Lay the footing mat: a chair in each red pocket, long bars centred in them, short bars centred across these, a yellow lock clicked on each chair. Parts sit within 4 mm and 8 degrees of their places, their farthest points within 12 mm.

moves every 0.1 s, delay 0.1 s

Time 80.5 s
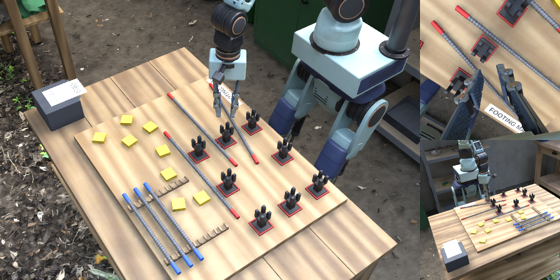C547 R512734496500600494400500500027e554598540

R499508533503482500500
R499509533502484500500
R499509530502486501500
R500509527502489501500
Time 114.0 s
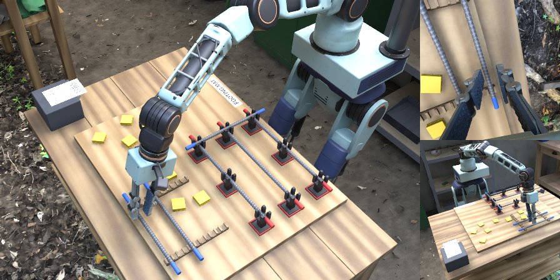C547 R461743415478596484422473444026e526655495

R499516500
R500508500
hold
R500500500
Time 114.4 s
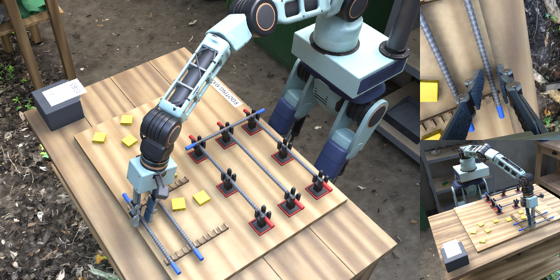C547 R461750415478596484422473444026e526659494

R500500500500500500474
hold
hold
hold
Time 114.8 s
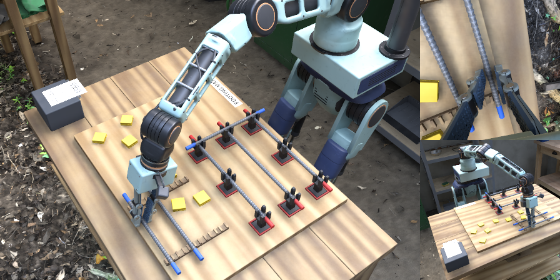C547 R461750415478596484422473444015e526658494

hold
hold
hold
R500499500
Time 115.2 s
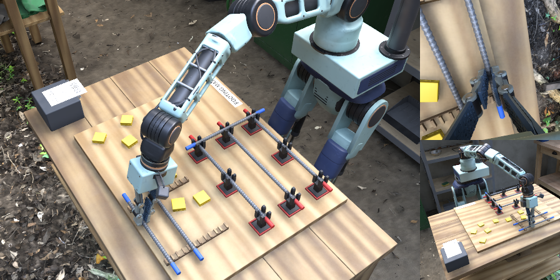C547 R461750415478596484422473444009e526658494

R500497500
R500492500
R503485501
R512476507500503500500
R522470513500507499500
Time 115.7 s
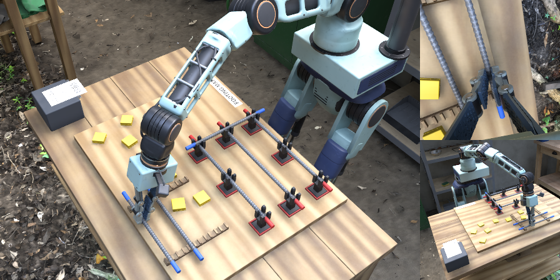C547 R461747415478596484422473444009e526656495

R528473516500512498500
R530483518501516497500
R531490518502518496500e512473506
R531493517502518496500
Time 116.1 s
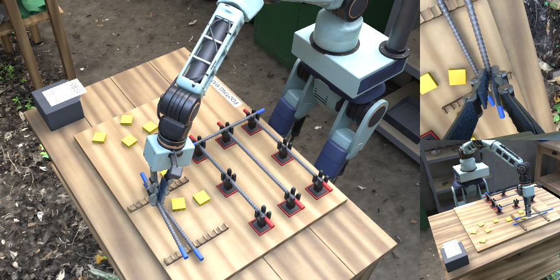C547 R472736421477597488413474458009e531637500

R530495517501519496500
R530495516501519496500
R531495516501518495500
R530495517501518496500
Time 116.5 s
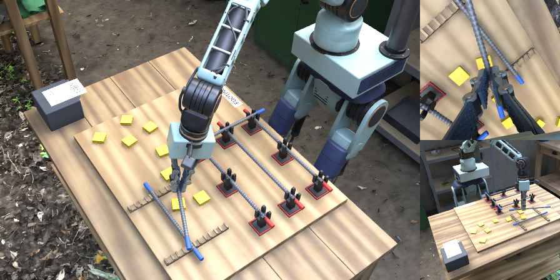C547 R485734429480598496403480484009e537628502

R529495517500519496500
R530496516500519496500
R530496516500518496500
R530495516499518496500
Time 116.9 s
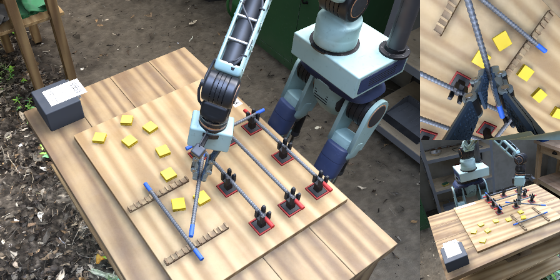C547 R498732437485599501402485512009e543620504

R530495517499519496500
R530495517499518497500
R530496516499518497500
R530495516499519496500
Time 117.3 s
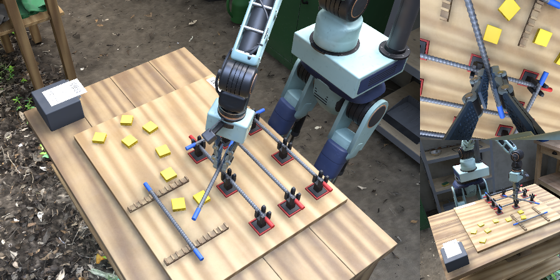C547 R511730444491600503408490538009e550612508

R530495517499519496500
R529496517498518497500
R529497516498517498500
R530497516498517497500
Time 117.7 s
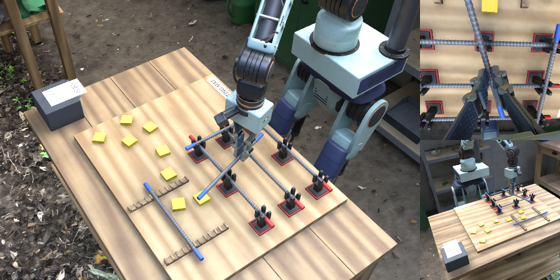C547 R524729451496600503422495563009e557605513

R529499515498515497500
R527501515498512498500
R523505513499508499500
R519508510500505499500
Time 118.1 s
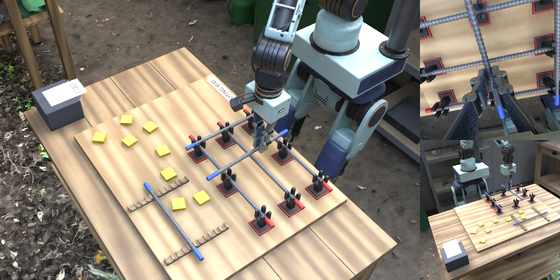C547 R536728458500600500438500579009e564599518

R511509506
R504507502
R501504501
hold
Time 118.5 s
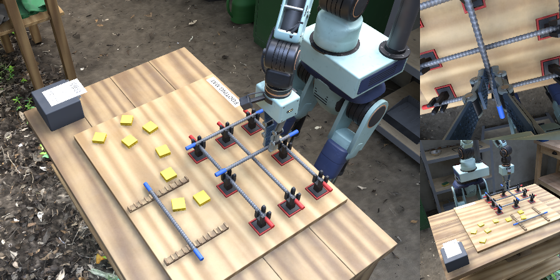C547 R542732461501600500442500582009e566599518

hold
hold
R500505500
R500511501
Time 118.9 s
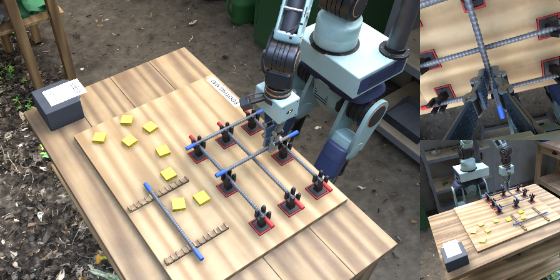C547 R542732461501600500442500581009e565599518

R500514501
R500512500
R500509499499499501500
R500506500
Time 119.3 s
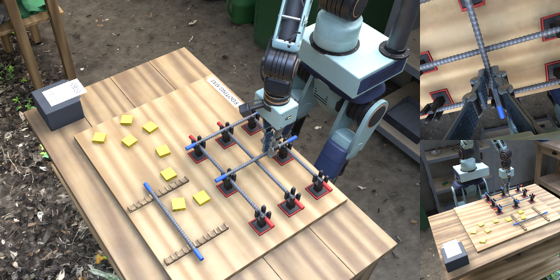C547 R542738462501600500442500581009e563601515

R500503500
hold
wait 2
R500501500500500500517
hold
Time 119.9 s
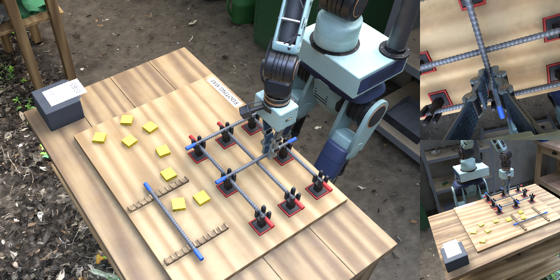C547 R542739462501600500441501581009e563602514

hold
hold
hold
hold
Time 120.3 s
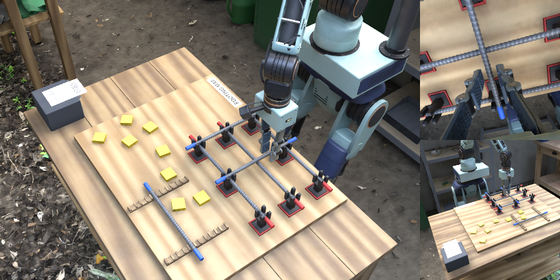C547 R542739462501600500441501581026e563602514

R499497500
R499490499
R493484494500503500500
R484483485500506500500
R478487479499511500500
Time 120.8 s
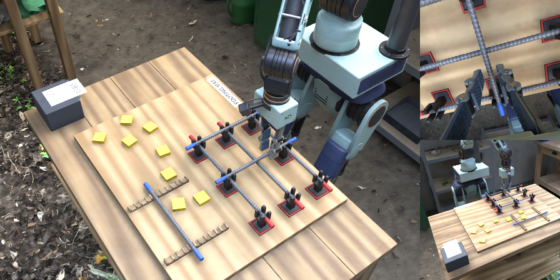C547 R541735461500600500443501582026e564601515

R477492478499515499500
R478496480499518499500e488510491
R479498480498519500500
R479499481498518500500
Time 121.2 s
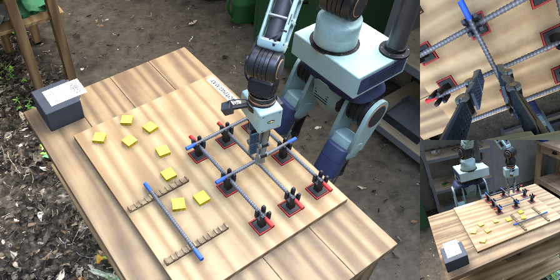C547 R531731451502600498461502592026e560604512

R480500481498518500500
R479501480498519500500
R479501480498518500500
R479500480498518501500
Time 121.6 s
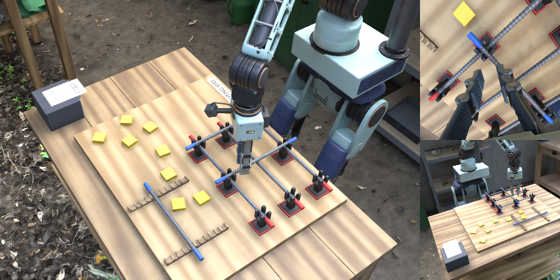C547 R522731443501600496489504599026e556609507

R479500481498518501500
R479500480498519501500
R479501481498518501500
R479501481498518501500
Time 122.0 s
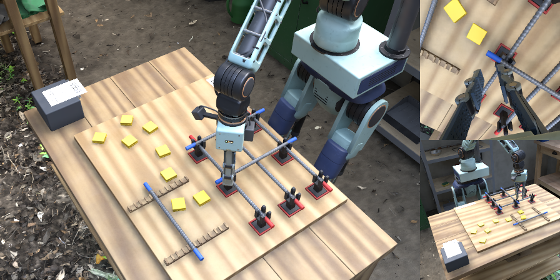C547 R513731434499600493517507598026e554614501

R479500481498518501500
R479500480498519501500
R479501480498519501500
R479501481498518501500
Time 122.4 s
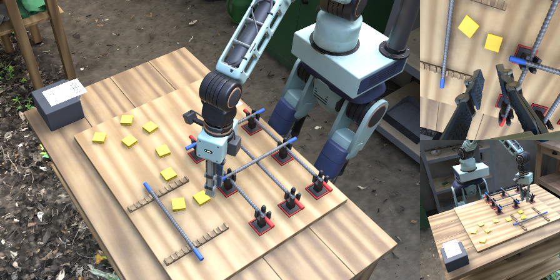C547 R504731425497600492543509590026e552621494

R479502481498518502500
R479503480498518502500
R480504481498517502500
R480507482499516502500
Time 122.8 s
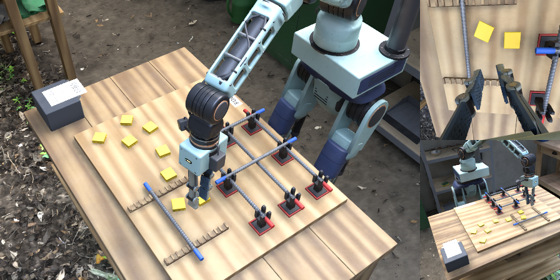C547 R495732416493599491566511575026e550631487

R481511483499513501500
R483514484499510501500
R487517489499506501500
R493515493
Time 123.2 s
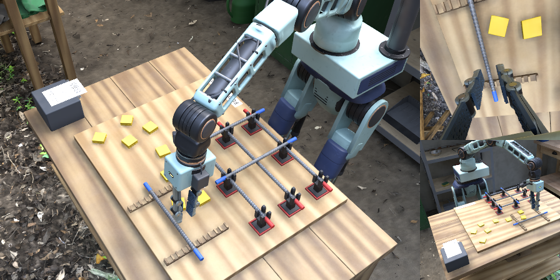C547 R487737409490599492580513559026e547645481

R496511497
R499506499
R500503500
hold
